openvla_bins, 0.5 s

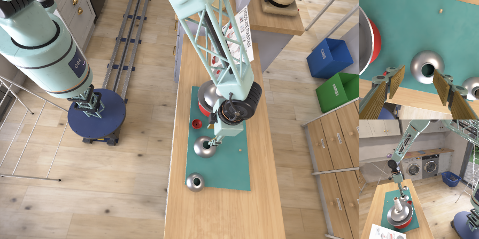R 156 70 798, -8 38 92, -2 92 -38, 70. Base. Camera 884, 8 -39 -92

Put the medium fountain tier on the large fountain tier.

120 160 152 128 127 129 102 128 128 128
